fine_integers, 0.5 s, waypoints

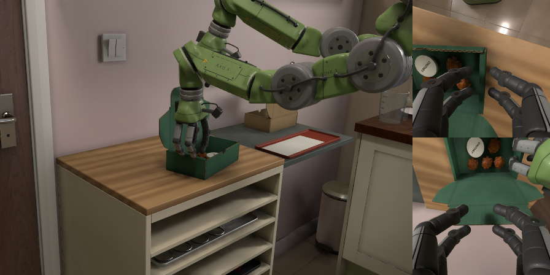R 650 -54 1120, 37 -2 -93, 6 100 0, 36, tips 19 -26 146, 18 26 147, -18 26 146, -18 -26 146. L 597 65 950, 0 -11 -99, 6 99 -11, 24, tips 18 20 147, 18 -20 146, -18 -20 147, -18 19 147. Base. Camera 73 1050 1327, 42 -86 -29, -89 -45 5
64980,-5446,112015,770,27557,-192,3602,1889,-2621,14644,1842,2581,14665,-1842,2557,14633,-1842,-2555,14633,59678,6489,94996,-882,-31338,1710,2360,1846,1987,14665,1842,-1973,14649,-1842,-1994,14655,-1842,1936,14677,0,0,0

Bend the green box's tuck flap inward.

67398,-5505,110081,771,27557,-188,3590,1887,-2646,14650,1842,2593,14596,-1842,2621,14619,-1842,-2578,14612,59474,6549,92267,-887,-31327,1717,2008,1846,1813,14663,1842,-1814,14647,-1842,-1835,14653,-1842,1832,14678,-1,-1,-1
